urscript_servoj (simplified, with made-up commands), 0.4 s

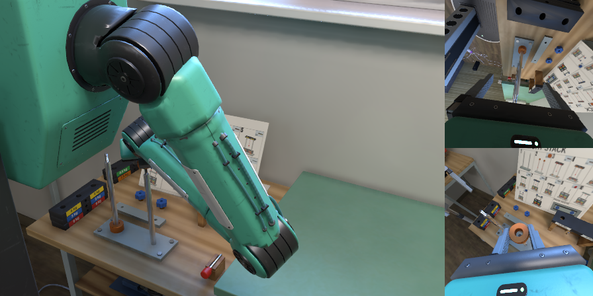R joints 15 23 -66 124 -1 -68 -145, 398 50 296, 54 46 -70, 64 -77 -1, 40. L joints -13 37 4 109 77 -89 99, 390 320 255, 0 -64 -77, 100 -1 0, 110. Torso joints 914. Base. Camera -443 -647 920, 77 42 -48, 48 -88 -1
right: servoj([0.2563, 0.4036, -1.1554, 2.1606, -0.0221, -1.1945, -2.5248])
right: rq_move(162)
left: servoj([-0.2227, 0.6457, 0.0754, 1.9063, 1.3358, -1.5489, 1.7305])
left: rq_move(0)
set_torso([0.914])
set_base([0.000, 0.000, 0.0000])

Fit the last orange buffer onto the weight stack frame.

right: servoj([0.2248, 0.4085, -1.1595, 2.0917, -0.0540, -1.1073, -2.5194])
right: rq_move(185)
